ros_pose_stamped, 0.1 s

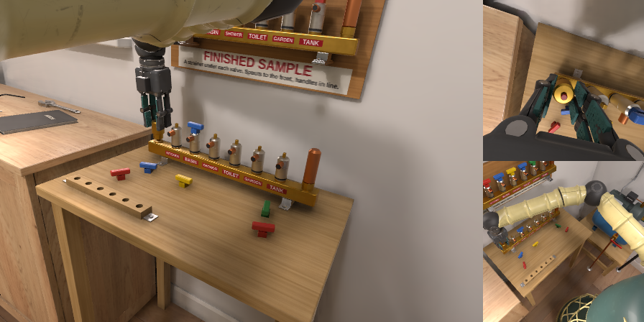R 709 343 877, 9 2 -100, 28 -96 0, 34. Camera 283 -379 1131, 68 61 -40, 70 -71 9
pose: {position: {x: 0.7088, y: 0.3435, z: 0.8772}, orientation: {x: -0.989, y: -0.142, z: -0.045, w: 0.005}}
gripper: {position: 0.0335}

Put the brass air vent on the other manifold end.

pose: {position: {x: 0.7089, y: 0.3436, z: 0.8739}, orientation: {x: -0.989, y: -0.142, z: -0.044, w: 0.005}}
gripper: {position: 0.0256}
